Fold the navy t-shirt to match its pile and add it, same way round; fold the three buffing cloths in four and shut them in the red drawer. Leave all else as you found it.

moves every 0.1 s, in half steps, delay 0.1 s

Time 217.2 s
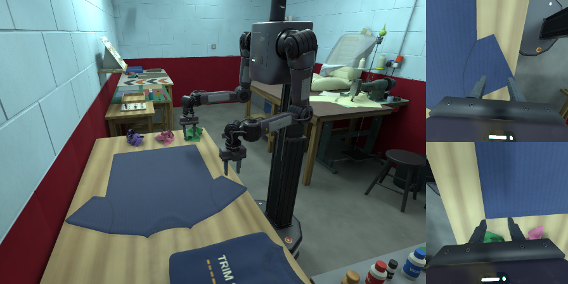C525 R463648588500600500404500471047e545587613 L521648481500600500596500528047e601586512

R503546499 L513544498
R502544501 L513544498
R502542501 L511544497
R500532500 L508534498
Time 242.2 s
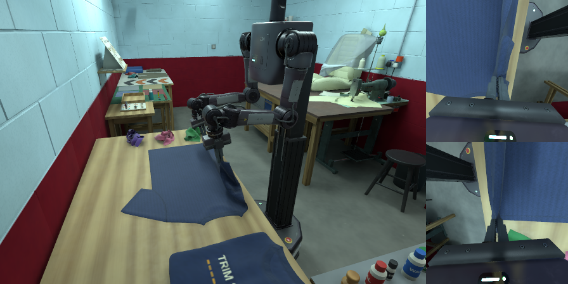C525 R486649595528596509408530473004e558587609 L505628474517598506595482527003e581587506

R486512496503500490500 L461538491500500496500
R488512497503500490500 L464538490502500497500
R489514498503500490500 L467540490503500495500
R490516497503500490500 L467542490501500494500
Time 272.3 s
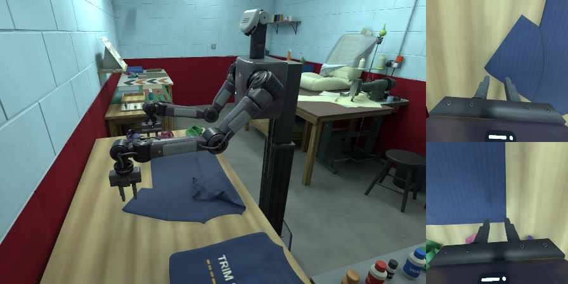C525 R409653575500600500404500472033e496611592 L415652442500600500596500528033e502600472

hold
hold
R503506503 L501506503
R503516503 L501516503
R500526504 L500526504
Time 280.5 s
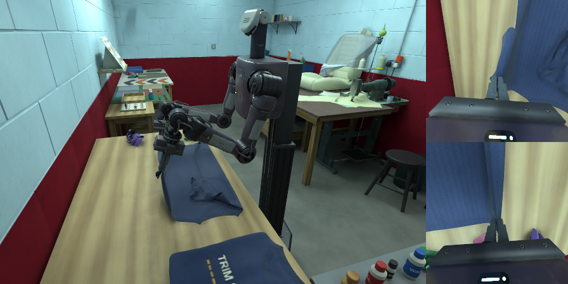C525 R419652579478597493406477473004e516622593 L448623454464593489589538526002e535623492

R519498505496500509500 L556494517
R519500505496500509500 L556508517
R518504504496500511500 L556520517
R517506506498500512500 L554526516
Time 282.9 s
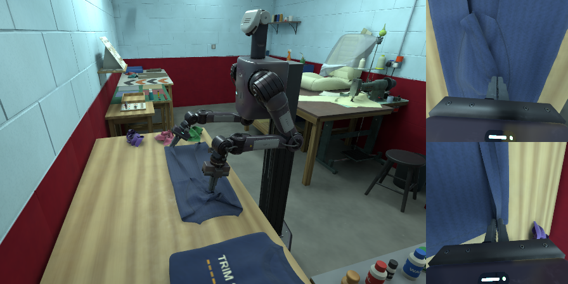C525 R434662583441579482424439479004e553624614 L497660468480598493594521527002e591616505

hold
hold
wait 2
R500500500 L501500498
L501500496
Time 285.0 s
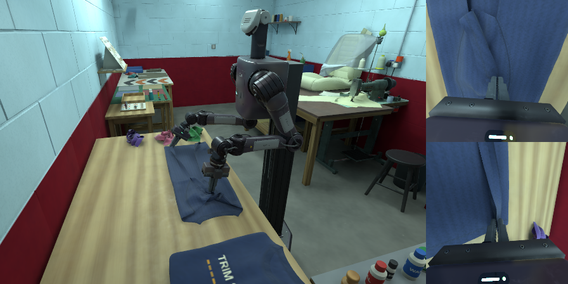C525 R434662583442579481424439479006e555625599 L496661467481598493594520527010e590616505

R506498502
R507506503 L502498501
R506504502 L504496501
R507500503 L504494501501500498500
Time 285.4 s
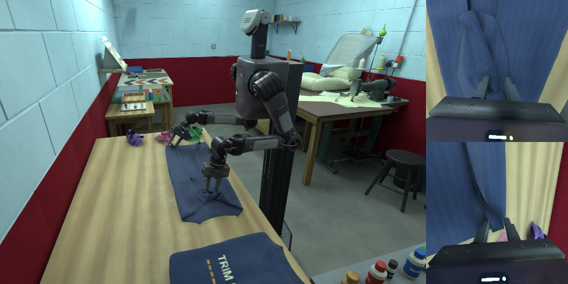C525 R434661583441578481425438479034e555624599 L497661467481598494594519527035e589616506

R511498504 L504494501501500496500
R514496503 L506492500501500496500
R518492504 L508490501502500494500
R521490506 L509486503503500493500
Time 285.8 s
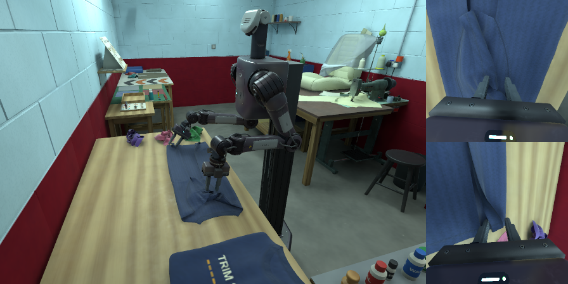C525 R435661583441579481424439479035e557624599 L497659468484599495595517527035e589616506

R523486507 L509482503503500493500e494506476
R523486507 L510480502503500493500e494508476
R518484504502500494500 L508480501503500493500e488508481
R512482502505500487500 L504478501501500492500e485510484
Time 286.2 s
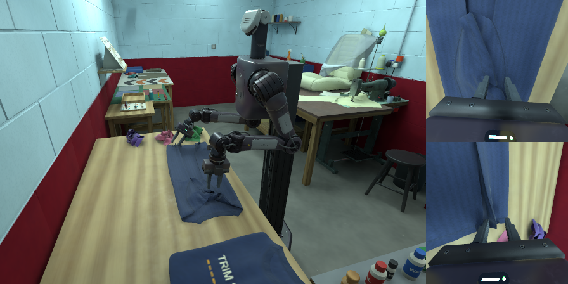C525 R440658585441579481424438479035e561623598 L499656468489599497595511528035e588618502

R506476502508500479500 L504474501501500492500e482510485
R506472502509500471500 L504472501503500493500e480510484
R507462503509500469500 L504470501503500493500
R508458501509500469500 L504470501502500494500
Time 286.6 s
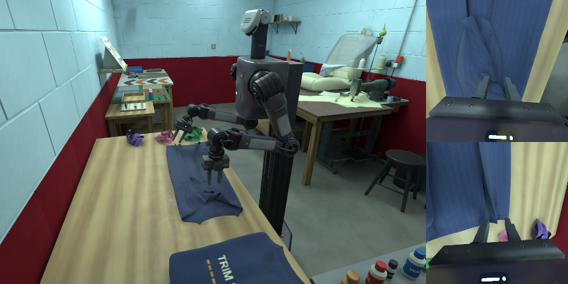C525 R442653585454588486416452476035e554624595 L500650468495600499596505528035e584620499

R508460501507500475500 L504472501502500494500
R508466501505500481500e453502493 L502476501
R506476502505500487500e467502503 L502482501501500498500e479506516
R503486503503500493500 L502490501e477504534
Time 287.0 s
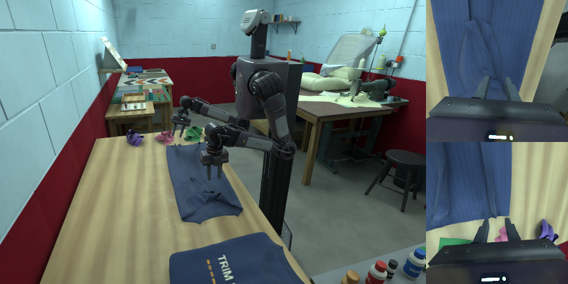C525 R443645585471595491408470474035e542625591 L500645468499600500596501528035e581621496

R503494503501500496500 Le485502522
hold
hold
hold
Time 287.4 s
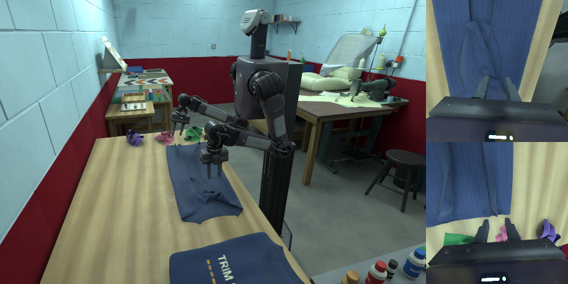C525 R443643586475597492407474473035e539625591 L500643468500600500596500528035e578622501

R500496500 L502494501
R500486500e498486499 L502486501e498486499
R502472501e500470500 L502472501e498472499
R502462501e500462500 L504462501e498462499
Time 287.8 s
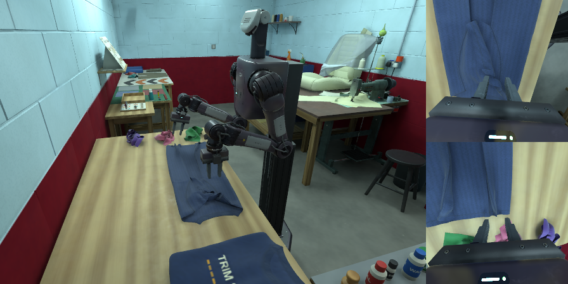C525 R443642586475597492407474473035e539624591 L500642468500600500596500528035e578621501

R504452501e496460499 L504452501e494462498
R502448501e494460498 L502448501e493462497
R502454501e496460500 L500454500e494462498
R502460501e497460501 L502460501e498462499
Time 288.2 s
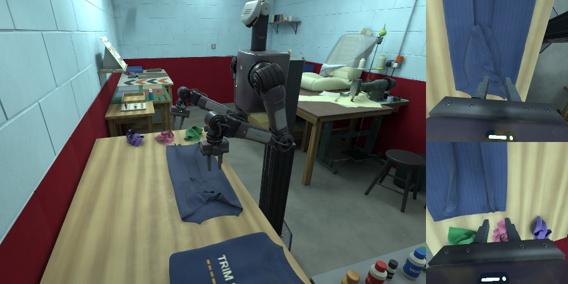C525 R443632586475597492407474473035e539616590 L500632468500600500596500528035e577613501

R502460501e498460499 L502460501e499460497
R502460501e498458499 L502460501e499460497
R502460501e497458501 L502460501e498460499
R502460501e499460502 L502460501e498460499
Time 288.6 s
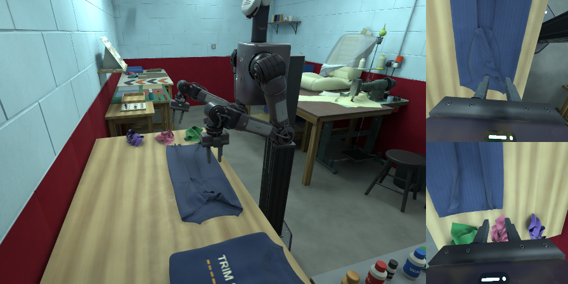C525 R443623586475597492407474473035e539607590 L500623468500600500596500528035e577604500

R502460501e499460502 L502460501e498460499
R502460501e499460502 L502460501e498460499
R502458501e498460499 L502458501e498460499
R502458501e498460499 L502458501e498460499
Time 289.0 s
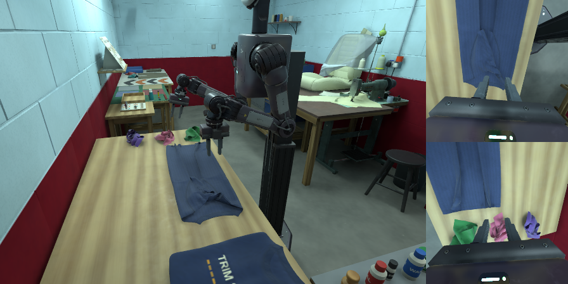C525 R443614586475597492407474473035e539598590 L500614468500600500596500528035e577595500

R502462501e499460502 L502462501e498460499
R502470501e503460503 L502470501e502458501
R504482501e503472503 L504482501e502470501
Re501490503
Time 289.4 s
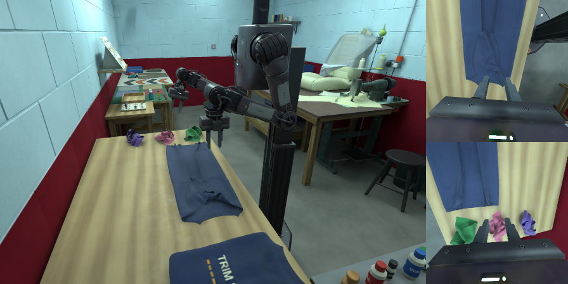C525 R443606586475597492407474473035e539589591 L500606468500600500596500528035e578585501

hold
R500498500
hold
hold
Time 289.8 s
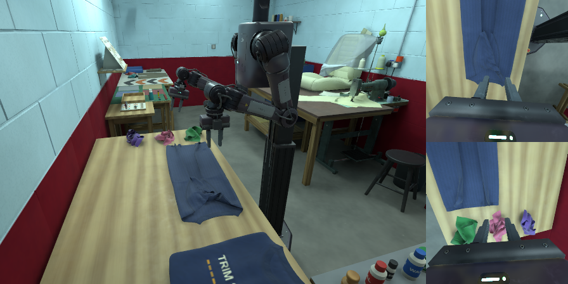C525 R443606586475597492407474473035e540587591 L500606468500600500596500528035e578584501

L502498501
Re500502513
Re499504521
hold
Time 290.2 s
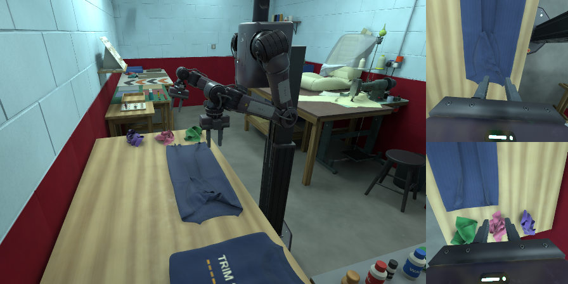C525 R443605586475597492407474473035e540588592 L500606468500600500596500528035e578584501

hold
hold
B500499501
B499496506
B497490516
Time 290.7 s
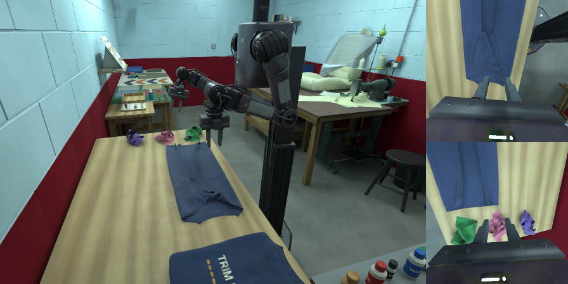C525 R443605586475597492407474473035e540588594 L500606468500600500596500528035e578584501

B496483528
B495477539
B493471548
B492465555
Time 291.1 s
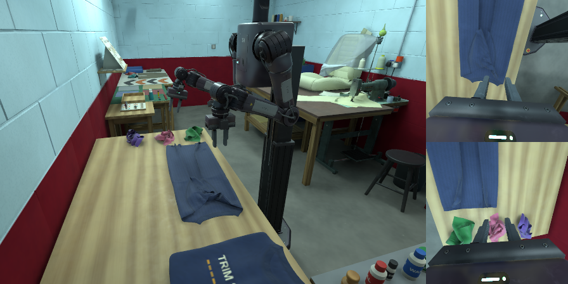C525 R441605582476597491410474466035e537588598 L507606470500600501593500536035e582584509

B492461563
B492458569
B491455573
B490453576
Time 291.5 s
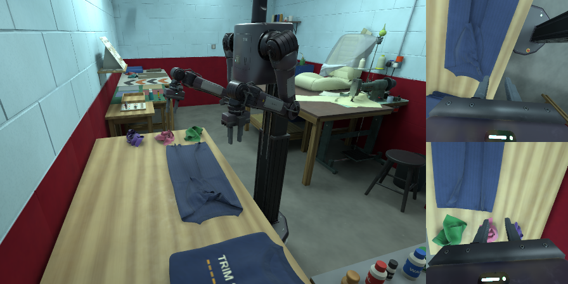C525 R438605576478597486418474450035e529588609 L524606478500600500585500552035e590584530

B491452578
B491452578
B491453575
B491456572
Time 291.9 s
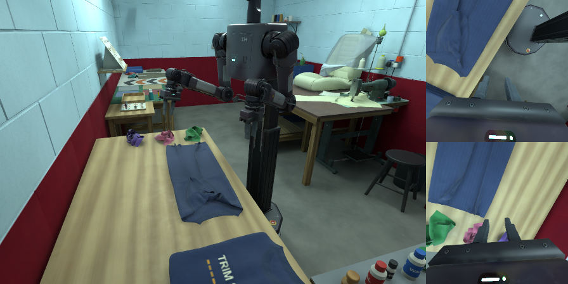C525 R435605567482597481432474432035e515588620 L542606492499600500570500571035e594584558

B492459567
B492463561
B493467553
B494473544
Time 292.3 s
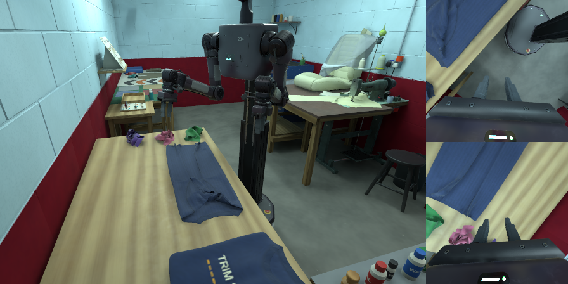C525 R434606559486597478448474419035e502588627 L554606507500600500554500584035e592584583

B495479535
B496486524
B498492513
hold
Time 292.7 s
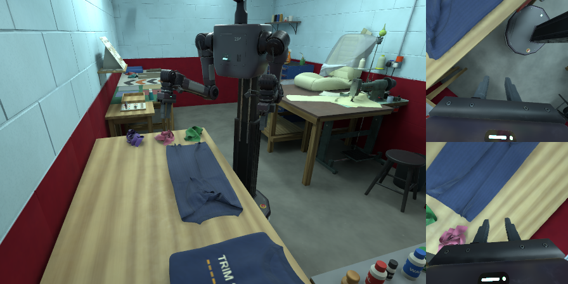C525 R435606554489597476457474414035e495588630 L559605517500600500544500590035e589584596

hold
hold
hold
hold
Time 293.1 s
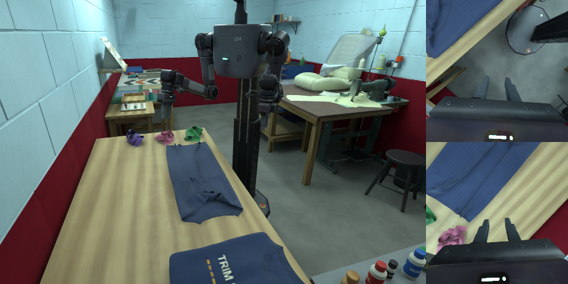C525 R435606553489597477458474413035e494588630 L560606517500600500544500590035e588584596

hold
hold
hold
hold
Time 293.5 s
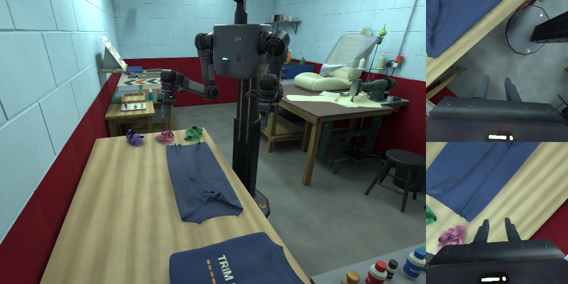C525 R435605554489597476457474413035e494588630 L560606517500600500544500590035e588584596

R499502503 L496502500500498500500
R497506503502498499500 L486506497
R493512503502496499500 L471512492500494500500
R488516503502494499500 L454516488500492500500
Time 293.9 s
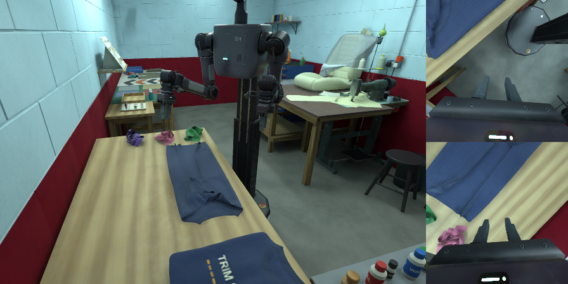C525 R434607554489597477458475413035e494588630 L558607516500600500542500591035e589584595

R483522505504492499500 L442522484500490500500
R481528506506492500500 L432528482500486500500
R481530507508492499500 L425530480500484500500
R480530508506490500500 L424530481498486501500
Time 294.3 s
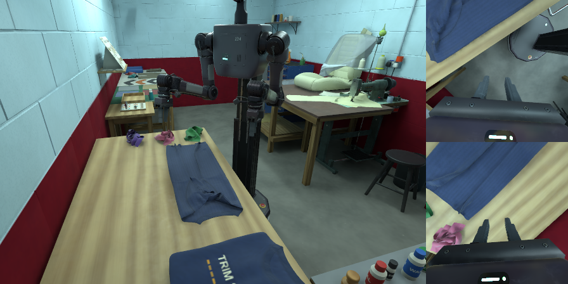C525 R431612554491598480463479409035e493588628 L544612512500600500534500594035e588587587

R481528507506490498500 L428528481498486501500
R484528509506490498500 L431528482501484502500
R484528509506490500500 L433528484501486502500
R484528509506492500500 L435528487498486501500
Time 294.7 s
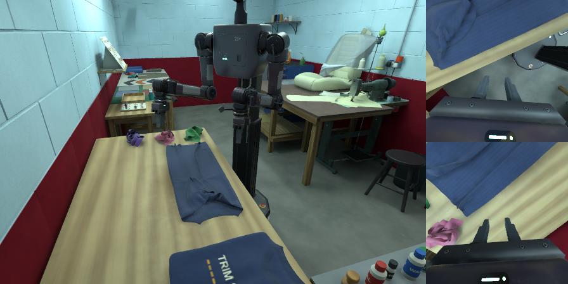C525 R426619556494599485470484406035e491588626 L528619507500600501523499597035e584588576

R487526510506492498500 L439526488498486501500
R487526510506490498500 L444524488501484502500
R487526510506490500500 L446524489501484502500
R489524511506490500500 L451524491498486501500
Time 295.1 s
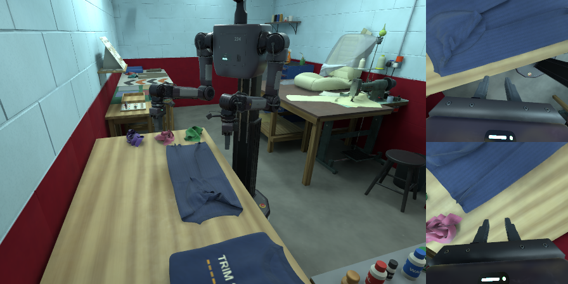C525 R423625557497599489477489403035e488588625 L515625504500600501511499599035e578588568

R491522510507490497500 L457524494498486501500
R494522511507490497500 L462522496500486500500
R494520511506492500500 L467520498501486502500
R494520511506492500500 L472520500501484502500
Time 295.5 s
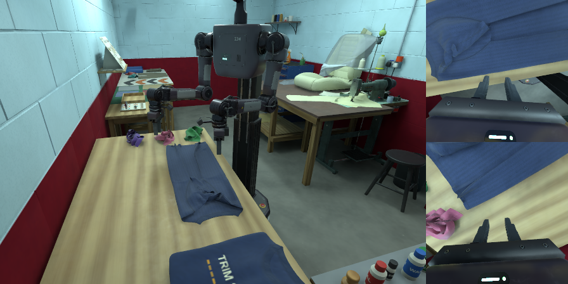C525 R421631559499600494484494401035e485588625 L505631503501600500500500600035e572587563

R496518512506490500500 L479520502498484501500
R496518512506490498500 L486518503498486501500
R498518512504492499500 L494516507500488500500
R498516512503492501500 L497516510500492500500
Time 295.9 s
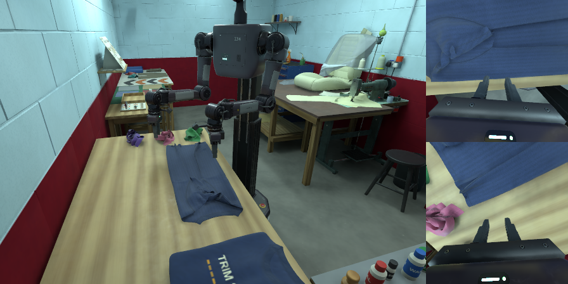C525 R419635561500600499491499400035e483588626 L500635503500600500489500599035e570587562

R501516513503492501500 L495516515501494502500
R502514510500492500500 L495514521
R500506506 L500508515
R501500504 L502502506498500501500
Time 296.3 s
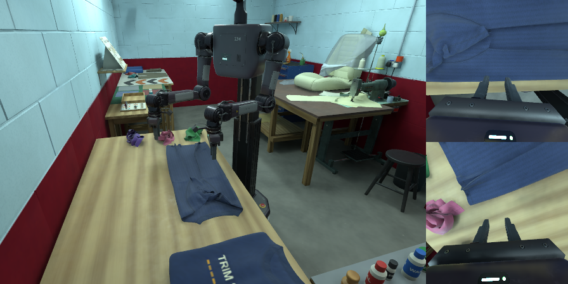C525 R419639564500600500497500400035e482588627 L499639506500600501485499599035e569587563

hold
hold
hold
hold
R502506506501496502500 L497506514500498500500
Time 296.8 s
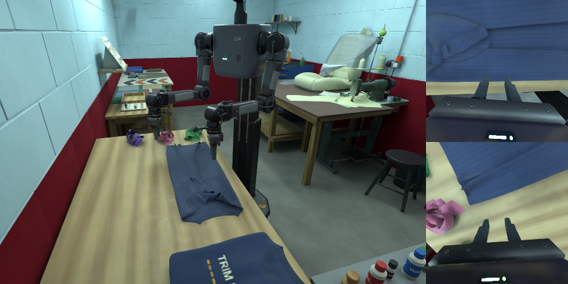C525 R419639564500600500497500400035e482588627 L499639506500600500485500599035e570587563

R502512510501494502500 L493514531
R501516514500492500500 L490516540500498500500
R503516514500492500500 L490514545501496502500
R505514513498492501500 L489514549501496502500
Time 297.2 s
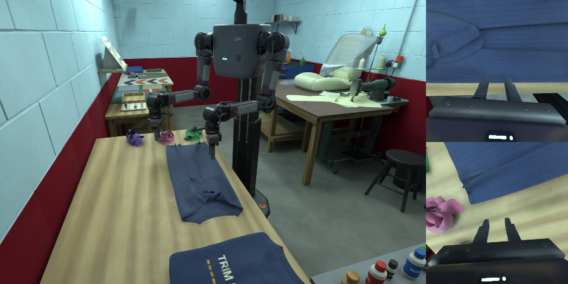C525 R419642566500600500502500400035e482588629 L497642513500600500484500599035e571588565

R505512513498492501500 L487514555
R505512513501492502500 L489514560498496501500
R507514512501494502500 L488514563
R508514514500494500500 L488514567501498502500
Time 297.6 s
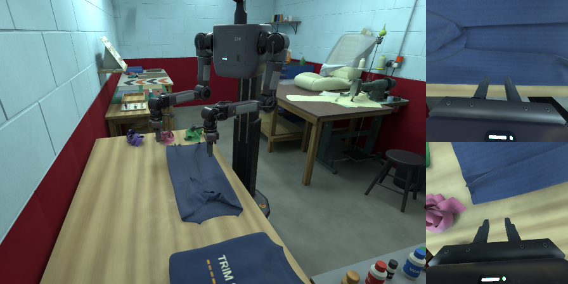C525 R419645568499600500507500400035e483588631 L494645525499600499480501598035e574588569

R508512514500492500500 L486512572501496502500
R510510513501492502500 L485510577
R512510515499492503500 L488510578500498500500
R512510515498492501500 L488510582501496502500
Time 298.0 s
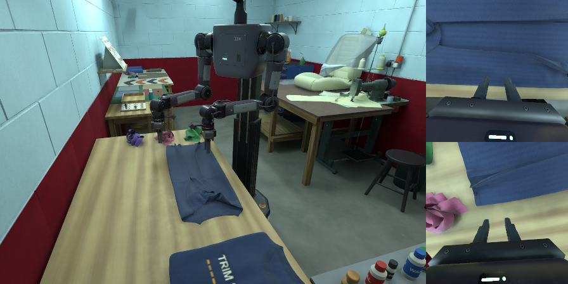C525 R421648571498600500513500401035e484588634 L491648541498600499478500598035e576588572

R512510515500492500500 L487510587
R512508515500492500500 L489510591500498500500
R513508516501494502500 L489510592500496500500
R516508517501494502500 L490508594
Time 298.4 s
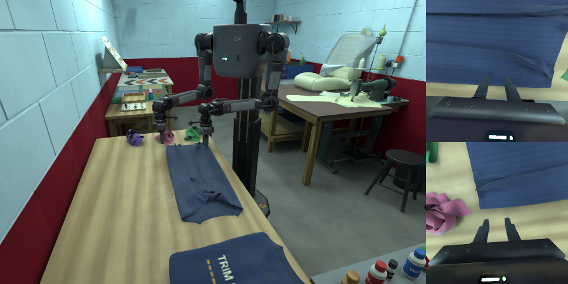C525 R423651574498600499519500402035e486588638 L488651560498600499476501597035e577588573

R517506517500492500500 L493508597501498502500
R517506517500492500500 L494506599501498502500
R517504515498492501500 L495504595501496502500
R516504513500494500500 L496504583
